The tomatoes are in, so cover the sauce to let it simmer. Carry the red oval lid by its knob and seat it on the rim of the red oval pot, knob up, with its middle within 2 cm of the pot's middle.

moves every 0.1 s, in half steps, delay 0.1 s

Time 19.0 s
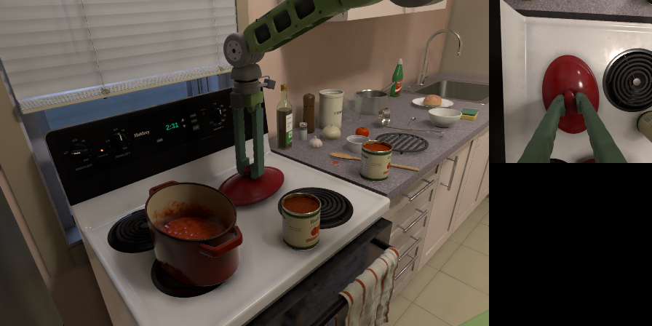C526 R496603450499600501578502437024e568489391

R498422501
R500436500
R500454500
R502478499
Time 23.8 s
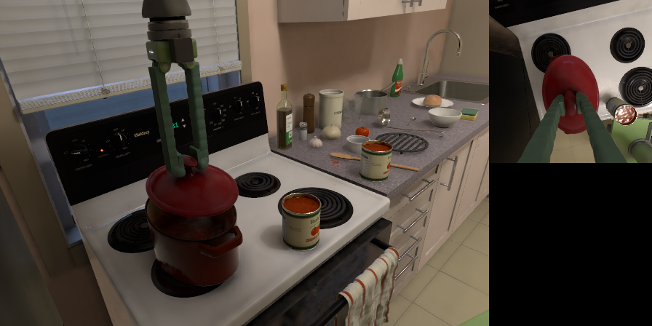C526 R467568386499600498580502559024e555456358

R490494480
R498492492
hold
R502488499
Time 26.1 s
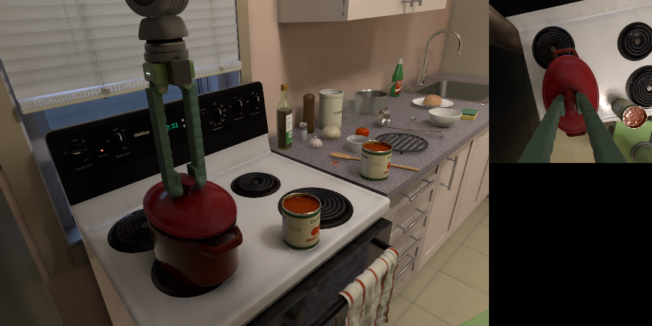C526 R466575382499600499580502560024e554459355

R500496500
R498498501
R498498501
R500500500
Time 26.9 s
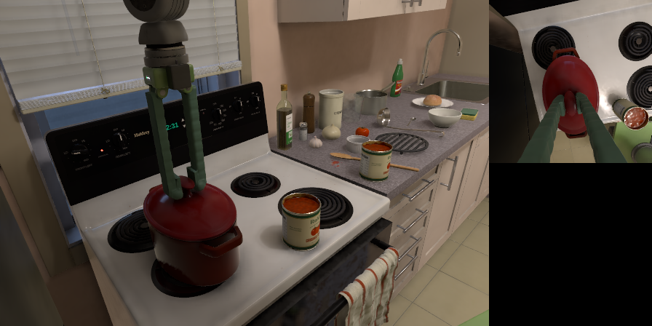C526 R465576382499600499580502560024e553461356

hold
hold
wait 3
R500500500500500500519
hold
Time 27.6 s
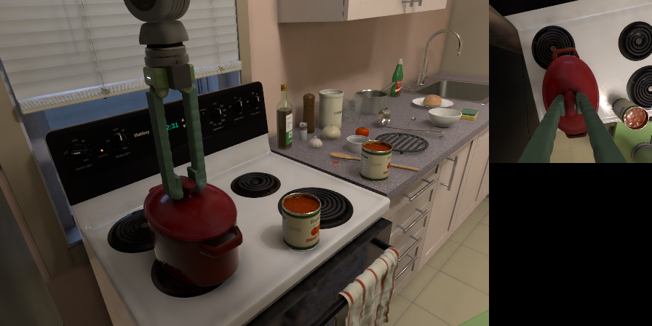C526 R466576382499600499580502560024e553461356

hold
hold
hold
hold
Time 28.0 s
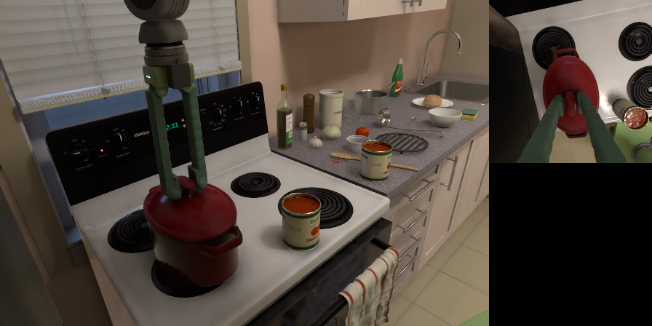C526 R465576382498600499580502560035e553461356

R502502499
hold
R500494500500498500509
R500484500
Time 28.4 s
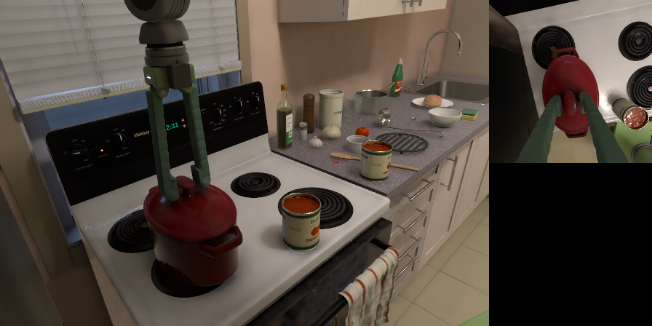C526 R466576382499600499579502561044e553461356

R502466499500500500519
R504448499
R512434499500500500528
R523424493
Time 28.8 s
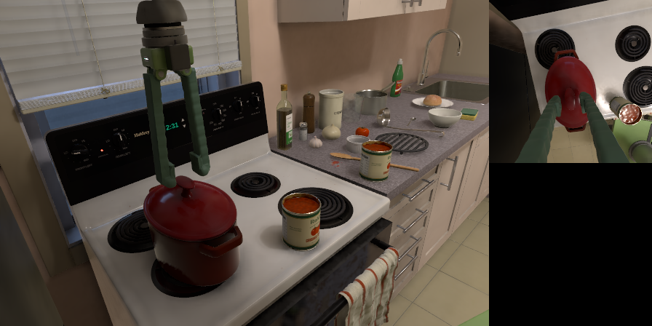C526 R466567382498600499579502561049e555456355

R534422488499500498528
R538434487
R534454488499500498520
R526468490
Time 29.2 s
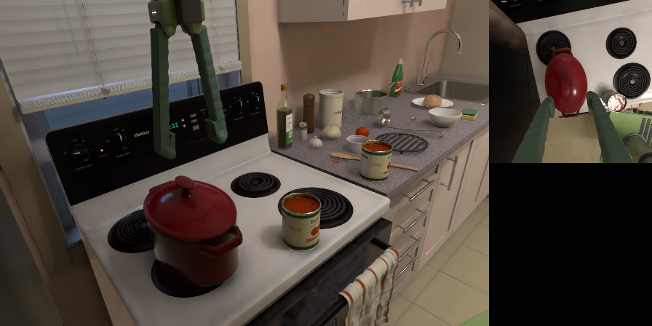C526 R473552380498600499579502561084e561440353

R517480493
R508492498
hold
hold
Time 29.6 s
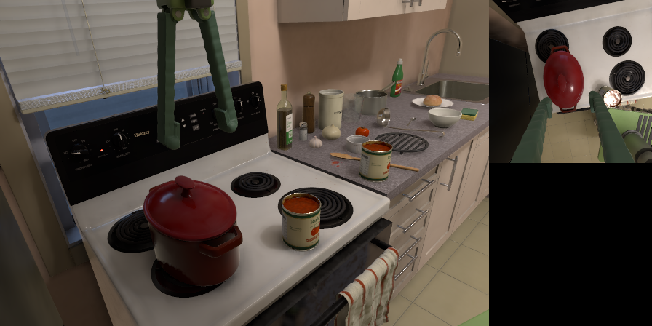C526 R476548379499600499579502561090e564434352

hold
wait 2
R500502500
hold
hold
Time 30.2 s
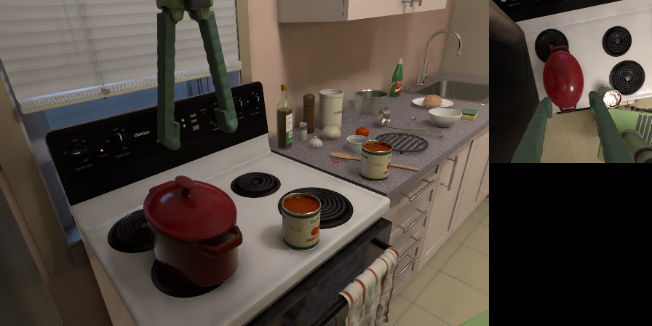C526 R476549379499600499579502561090e564435352

hold
hold
hold
hold
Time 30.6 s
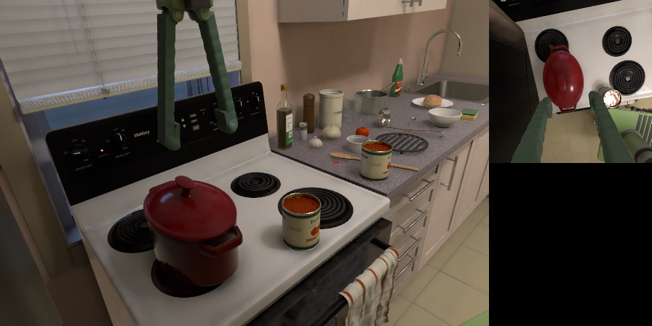C526 R476549379499600499579502561090e564435352

hold
hold
hold
hold
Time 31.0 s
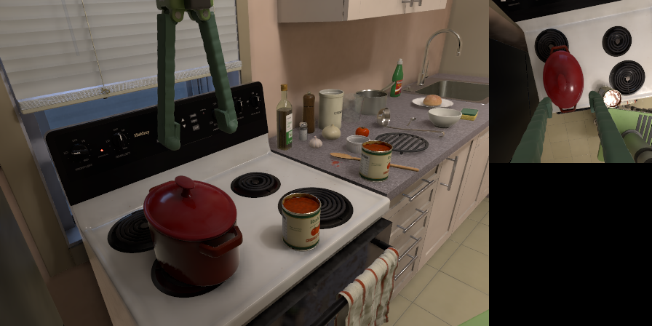C526 R476549379499600499579502561090e564435352

done
